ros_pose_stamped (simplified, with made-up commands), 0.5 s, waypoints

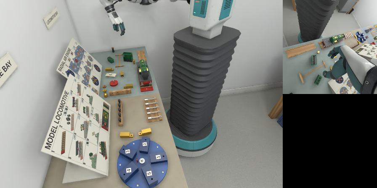R 344 -485 1111, -3 -23 -97, -8 97 -23, 57, tips 15 11 125, 24 83 126, 6 82 125, -10 40 66, -21 39 60. Base. Camera 885 582 1553, -40 -62 -67, -80 59 -8
pose: {position: {x: 0.3441, y: -0.4853, z: 1.1113}, orientation: {x: 0.041, y: -0.992, z: 0.116, w: 0.019}}
gripper: {position: 0.0567}
thumb: {thumb_x: 0.0151, thumb_y: 0.0109, thumb_z: 0.1246}
index: {index_x: 0.0238, index_y: 0.0827, index_z: 0.1256}
middle: {middle_x: 0.0065, middle_y: 0.0824, middle_z: 0.1254}
ring: {ring_x: -0.0103, ring_y: 0.0402, ring_z: 0.0663}
little: {little_x: -0.0214, little_y: 0.0393, little_z: 0.0597}
base: {forward: 0.0000, left: 0.0000, turn_left: 0.000}

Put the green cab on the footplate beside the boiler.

pose: {position: {x: 0.3386, y: -0.4820, z: 1.1140}, orientation: {x: 0.041, y: -0.992, z: 0.117, w: 0.017}}
gripper: {position: 0.0566}
thumb: {thumb_x: 0.0151, thumb_y: 0.0111, thumb_z: 0.1246}
middle: {middle_x: 0.0065, middle_y: 0.0822, middle_z: 0.1254}
ring: {ring_x: -0.0104, ring_y: 0.0404, ring_z: 0.0664}
little: {little_x: -0.0211, little_y: 0.0391, little_z: 0.0591}
base: {forward: -0.0010, left: 0.0005, turn_left: 0.000}
